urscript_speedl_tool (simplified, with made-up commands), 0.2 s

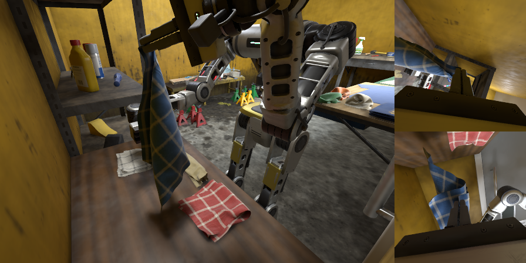R -89 261 428, 59 11 -80, 80 2 60, 2. L -82 13 355, -87 30 39, -30 -95 5, 2. Base. Camera 1269, -1 46 89, 100 2 0

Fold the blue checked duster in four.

right: speedl(in_tool([-0.014, 0.005, -0.067, 0.28, 0.35, -0.18]), a=5)
right: rq_move(255)
left: speedl(in_tool([0.005, -0.025, -0.014, 0.04, 0.23, -0.08]), a=5)
left: rq_move(250)
set_base([0.000, 0.000, 0.00])
